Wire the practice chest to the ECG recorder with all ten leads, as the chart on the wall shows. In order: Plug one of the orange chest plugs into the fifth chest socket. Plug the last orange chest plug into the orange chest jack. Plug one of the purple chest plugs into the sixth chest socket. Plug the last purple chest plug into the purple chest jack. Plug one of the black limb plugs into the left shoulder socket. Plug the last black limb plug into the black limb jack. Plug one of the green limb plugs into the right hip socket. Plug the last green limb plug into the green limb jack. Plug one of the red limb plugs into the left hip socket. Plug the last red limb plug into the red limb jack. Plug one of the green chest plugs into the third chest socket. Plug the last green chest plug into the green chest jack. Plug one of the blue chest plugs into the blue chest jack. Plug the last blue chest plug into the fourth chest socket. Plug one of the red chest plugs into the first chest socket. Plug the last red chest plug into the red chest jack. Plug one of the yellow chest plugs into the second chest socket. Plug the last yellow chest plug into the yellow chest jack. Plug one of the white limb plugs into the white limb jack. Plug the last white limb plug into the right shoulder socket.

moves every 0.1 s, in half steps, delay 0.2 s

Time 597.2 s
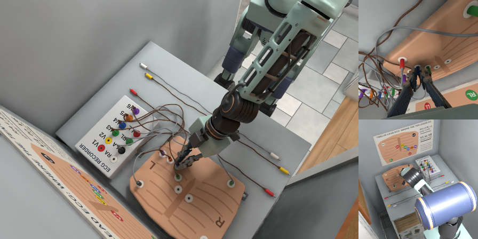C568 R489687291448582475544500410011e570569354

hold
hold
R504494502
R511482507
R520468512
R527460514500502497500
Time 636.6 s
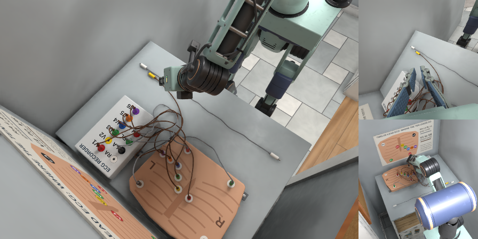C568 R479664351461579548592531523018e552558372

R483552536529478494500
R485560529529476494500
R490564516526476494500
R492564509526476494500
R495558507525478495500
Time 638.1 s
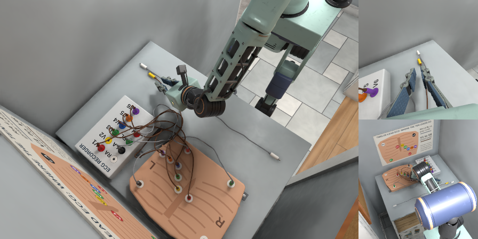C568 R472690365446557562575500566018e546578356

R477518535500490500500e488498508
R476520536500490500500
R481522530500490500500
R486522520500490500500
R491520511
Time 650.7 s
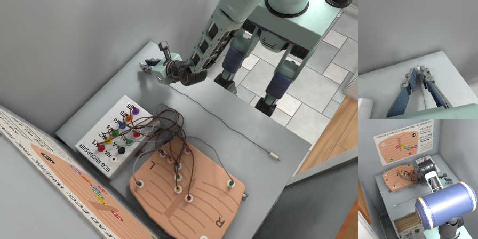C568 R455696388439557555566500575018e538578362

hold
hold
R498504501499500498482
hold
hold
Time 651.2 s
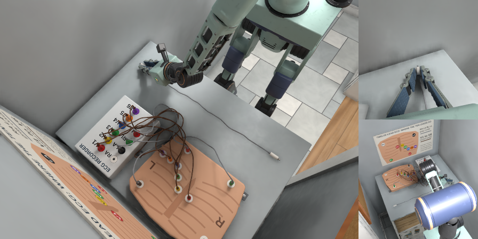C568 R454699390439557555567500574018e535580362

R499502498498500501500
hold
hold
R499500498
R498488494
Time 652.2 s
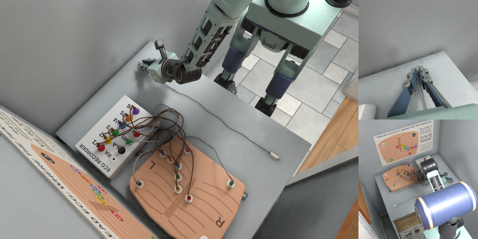C568 R453693388441560554569503572011e536575365

R491418471469522498500
R491422468471520496500
R491430458472520498500
R488434449470522499500
R489446441469522498500
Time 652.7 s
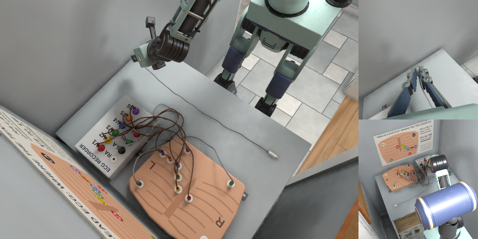C568 R452672381451574546581518556011e539558382

R488458434471520496500
R487474429472520498500
R488488424470520499500
R488494421469520498500
R488498421469520498500
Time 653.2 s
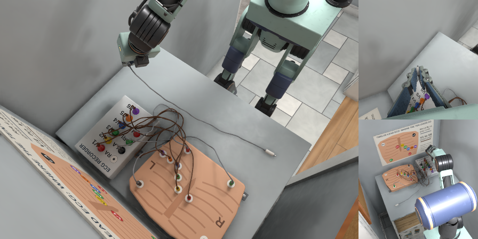C568 R449658365461586533590528532011e538556387

R488500424469520498500
R488500424467520499500
R489500423467520499500
R491500421469520498500
R490500424469520498500
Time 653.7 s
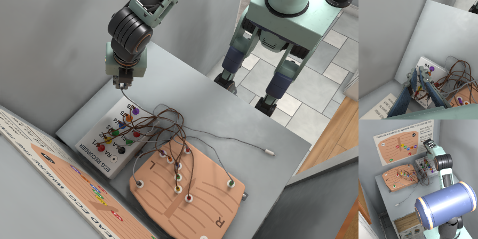C568 R446658343468594514595532505011e532561385

R489500423469520498500
R489500423469520498500
R491502421467520499500
R489510423467520499500
R489518428470520499500
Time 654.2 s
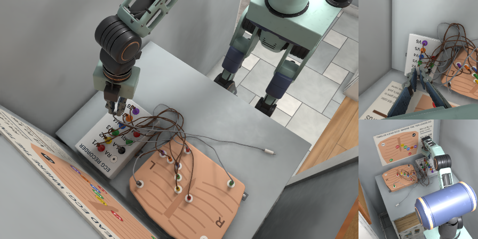C568 R443658322471595493594527478011e528567382

R487536435469522498500
R486552446469520498500
R486566462467520499500
R488570476470520499500
R490564488473518499500
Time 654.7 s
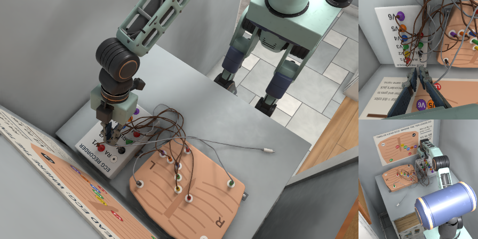C568 R440664304469592474588516455011e523574379

R491550492476516499500
R495536497483512499500
R499524498489506499500
R500512500
R498506501
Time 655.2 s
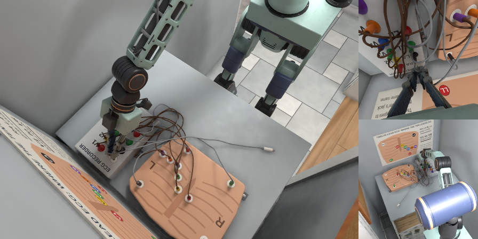C568 R437681299464583457578501438011e518579381

R498502501
hold
hold
hold
R498504501
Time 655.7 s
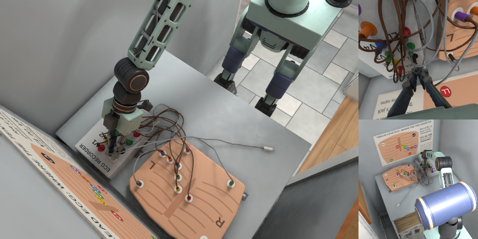C568 R437682299464582455578500437011e517580381

R497508500
R497512500
R500516500
R501518502
R504520502
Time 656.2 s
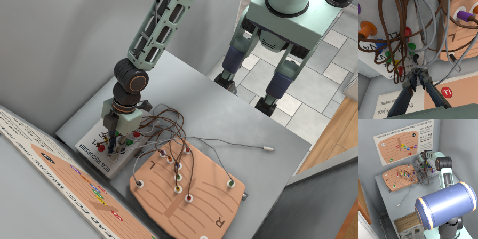C568 R436683299464582455578500437011e517581381

R506522500
R505524503
R504528505
R504528505503502497500
R504528505
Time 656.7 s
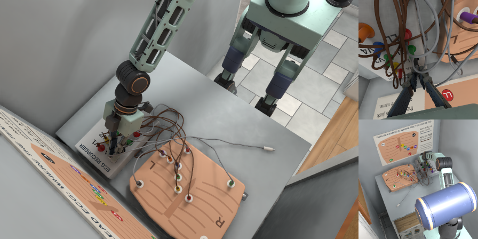C568 R437686299463581454578500438011e516582382

R504526505
R503520503
R503514503
R501510502
R501506502
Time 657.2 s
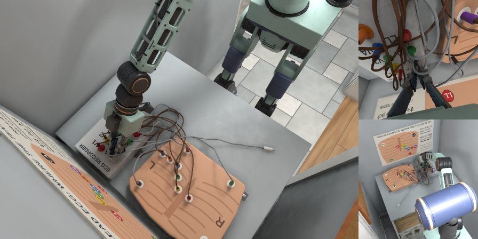C568 R437686299463581454578500437011e516582381

R501504502
hold
hold
R503512503503500497500
R503518503506500495500
R501520502509500495500
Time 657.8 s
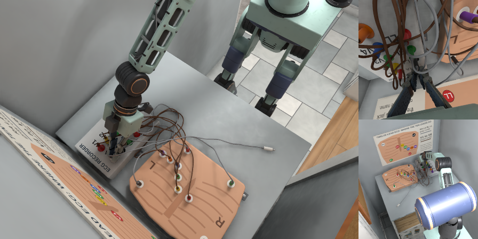C568 R436686298464582455578500437011e516582381

R501520502509500495500
R501520502506500495500
hold
hold
R501520502506500495500
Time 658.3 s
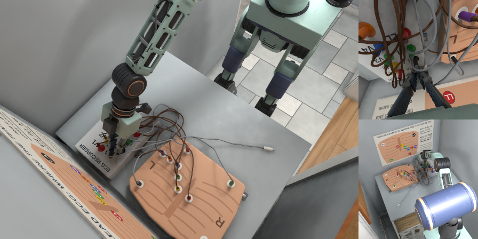C568 R436686298466584458578500437011e516584379

R500520500509500492500
R499520498509500492500
R499520498508500494500
R500520500506500495500
R500520500
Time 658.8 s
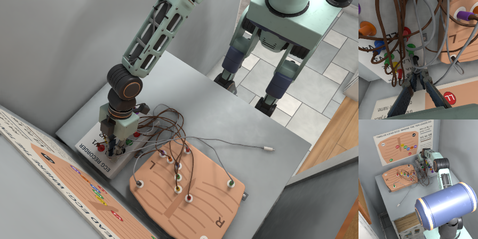C568 R436686298468586461578500437011e516586377

hold
hold
R501520502500500500500
R503522503497500503500
R504522505495500504500
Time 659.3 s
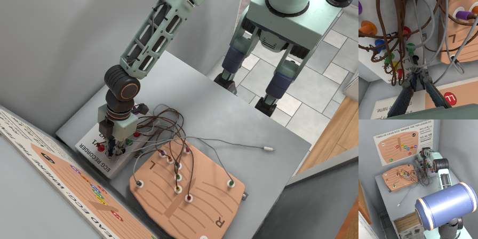C568 R436686298470588462578500437011e516587376

R504522505495500504500
R505522506497500503500
R505522506497500503500
R506522508497500503500
R505522509497500503500
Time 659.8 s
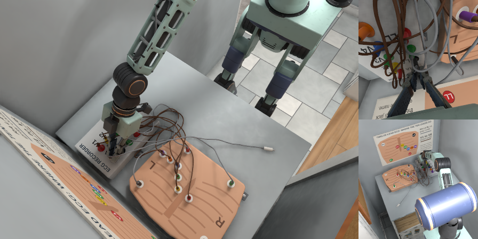C568 R436686298465583456578500437011e516583380

R506522510497500503500
R506520510498500501500
R505520509502500499500
hold
hold
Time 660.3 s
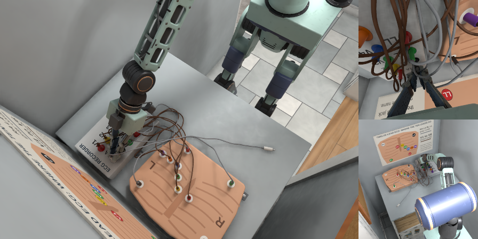C568 R437686299460577450578500437011e515581384

hold
R506520508502502499500
R508520509498502501500
R508520512498500501500
R508520512500500500500
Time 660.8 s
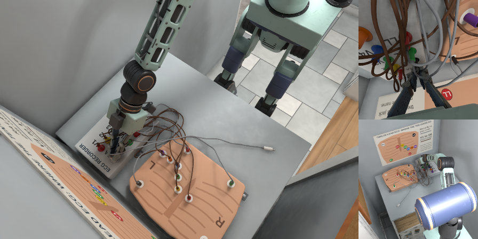C568 R437686299459576450578500437011e515581384

R506520510500500497500
hold
R505518509505500496500
hold
hold
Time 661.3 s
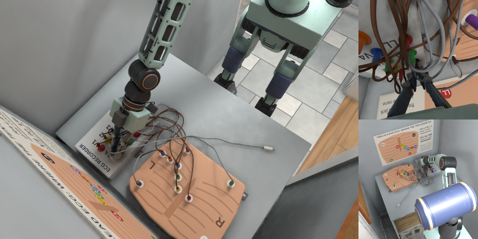C568 R437687299457573446578500437011e513580387

R506520510502500499500
R508520512500500500500
R508520512498500501500
R508520512500500500500
R508520512502500499500
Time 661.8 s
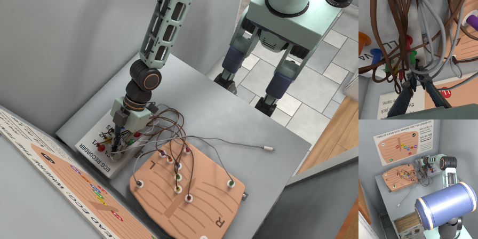C568 R437687299456571445578500437011e513580388

hold
hold
hold
R501512504512500490500
R497502500520500483500
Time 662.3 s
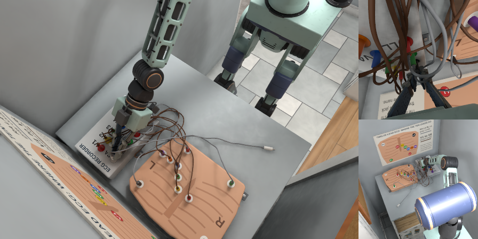C568 R438687300455569444578500437011e512581389

R496498495520500483500
R496498495518502487500
R497498497
R499500498502500499500
hold
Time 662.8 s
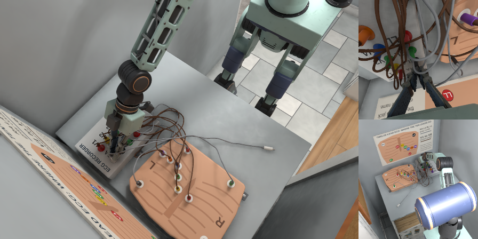C568 R437686299464581455578500437011e516581381

hold
hold
R499500498501500502510
R499500498500500500507
R500500500500500500500
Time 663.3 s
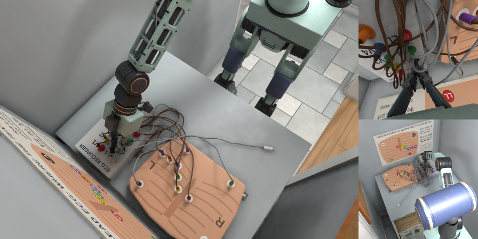C568 R437686299464582455578500437011e516582381

hold
hold
R500498497
R499496498
R499494498
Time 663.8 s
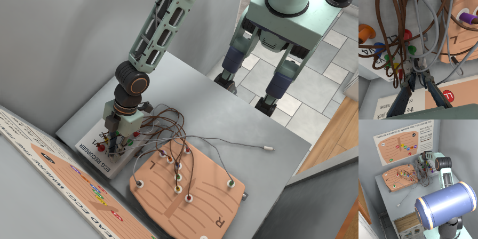C568 R437686299464582456578500437018e516582381

R499494498
hold
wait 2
R500500500500500500482
hold
hold
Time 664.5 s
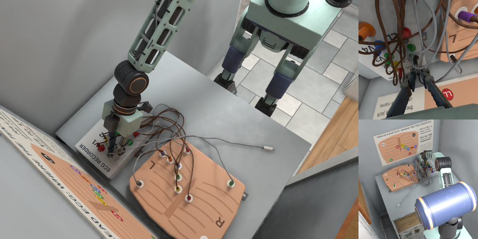C568 R436684298464582456578500437018e517581381

hold
hold
hold
hold
hold
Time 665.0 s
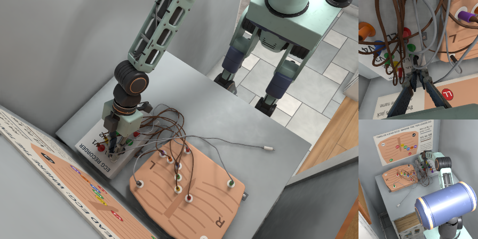C568 R436685298464582456578500437011e517581381

R501508502
R503514503
R501520504
R501524504
hold
hold
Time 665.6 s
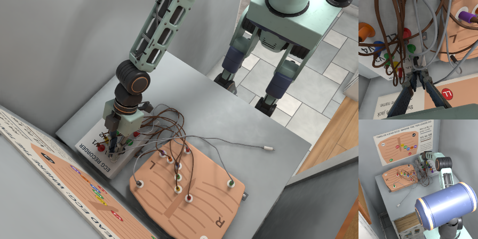C568 R437685299463581454578500437011e516581381

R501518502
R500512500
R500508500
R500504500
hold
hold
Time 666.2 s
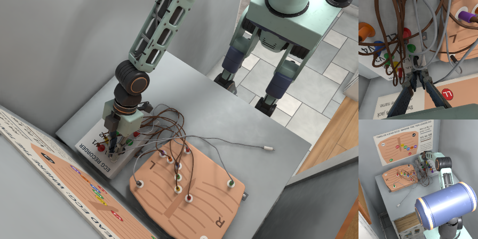C568 R436685298464582455578500437011e516581381

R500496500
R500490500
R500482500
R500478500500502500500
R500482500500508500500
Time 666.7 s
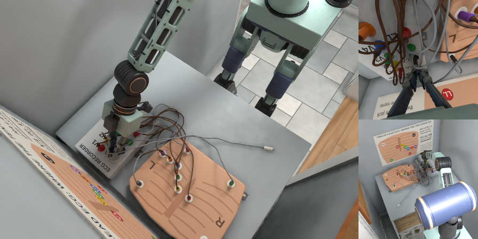C568 R436684298464582456578500437011e517581381

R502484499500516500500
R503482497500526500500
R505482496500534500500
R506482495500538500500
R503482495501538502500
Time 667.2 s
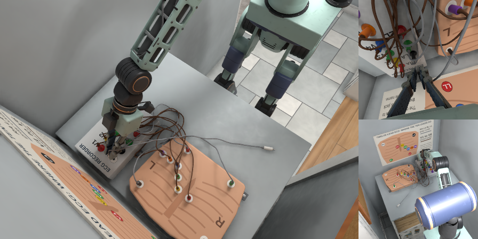C568 R437679298459582460570500428012e523577376

R502480496501538502500
R503482495502540499500
R502482493502540499500
R500486494501538502500
R502496493501538502500
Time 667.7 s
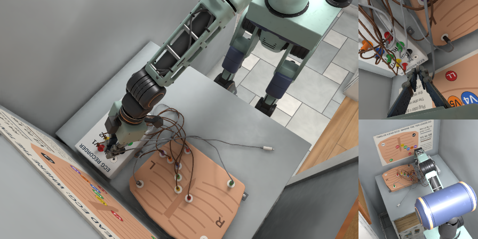C568 R437674297449582475544499410011e538579361

R502508493500538500500
R500516494500538500500
R499520496500538500500
R499520496500536500500
R499520496500534500500
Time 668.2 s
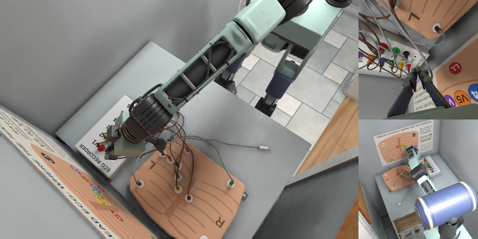C568 R438673296443582497505500400011e544591350

R497520497500528500500
R497520500500518500500
R500518500
R500514500
R500510500500500500500
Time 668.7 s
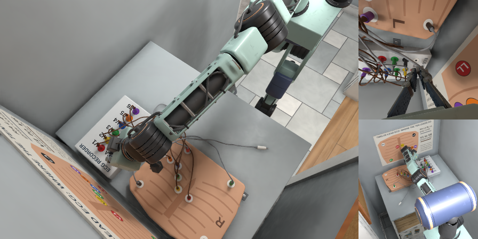C568 R438678294445582514476500403011e538610347

hold
hold
hold
R502490499
R502478499
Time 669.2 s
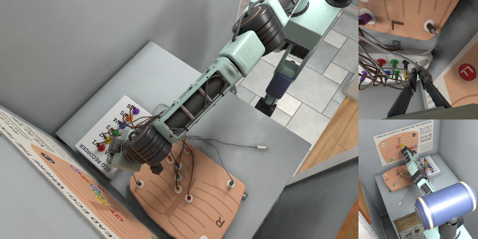C568 R438680295444582514476500403011e537611347

R500466500
R500460503
R502454509
R506452516504496499500
R509456526510492497500
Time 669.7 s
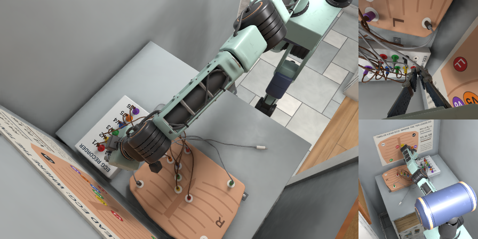C568 R438675295444582514476500403011e538608348

R513464534513486494500
R517472541518480490500
R517480548524476488500
R517490551527474488500
R519496550527474488500
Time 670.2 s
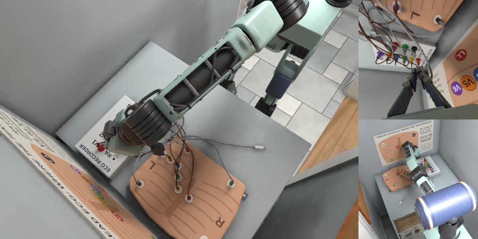C568 R440663301446583515485508402011e543594349

R517496551527474488500
R516496552527474488500
R516498552525474486500
R519500550525474486500
R517498551525474486500
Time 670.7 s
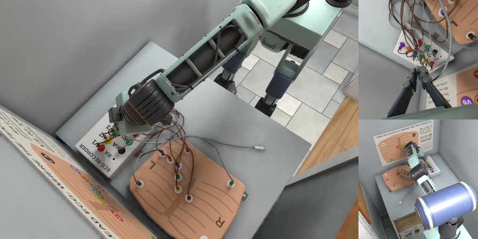C568 R445661316451584523514534407011e548583352

R516498550525474489500
R516498550525474489500
R517498548527474488500
R517496548525474486500
R517498551525474486500
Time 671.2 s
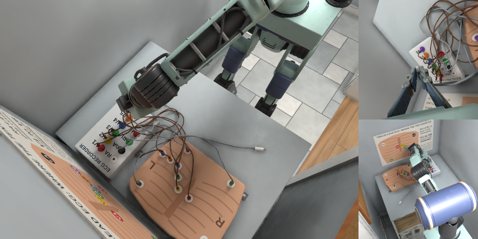C568 R450661330454583531541550424011e551575356

R516498550525474489500
R516498550527474488500
R516498550527474488500
R515498548525474486500
R517498548525474486500
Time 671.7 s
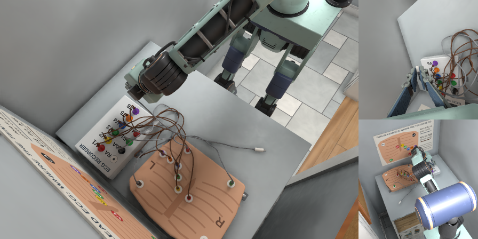C568 R454660342455581538562559448011e554568360

R516498550525474489500
R516500550525472489500
R516498547525474486500
R516498547525474486500
R516498547527474488500
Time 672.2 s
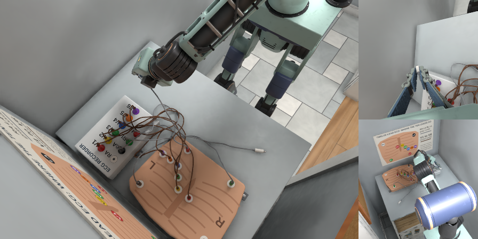C568 R459659357453576545579559484011e557562364

R516500547525474489500
R515502545524474488500
R516508547527474488500
R515514545527474488500
R514526538527474488500e512504492
